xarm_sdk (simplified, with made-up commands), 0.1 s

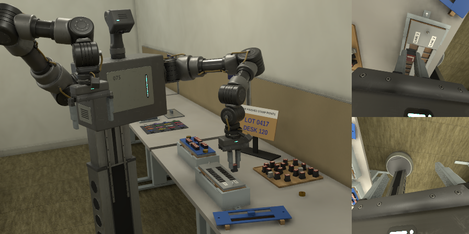R 421 -319 429, 0 0 -100, 0 -100 0, 110. L 495 220 141, 0 0 -100, -33 -94 0, 18. Base. Camera 1559 -852 750, -77 58 -26, 61 79 -6
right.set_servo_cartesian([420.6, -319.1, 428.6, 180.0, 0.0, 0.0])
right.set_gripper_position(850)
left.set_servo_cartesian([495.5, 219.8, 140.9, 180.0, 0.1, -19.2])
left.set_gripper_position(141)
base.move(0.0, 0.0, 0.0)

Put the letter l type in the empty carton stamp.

right.set_servo_cartesian([420.5, -318.9, 428.7, 180.0, 0.0, 0.0])
left.set_servo_cartesian([494.8, 210.9, 135.8, 179.9, 0.1, -19.8])
left.set_gripper_position(80)
base.move(0.1, 0.0, 0.0)
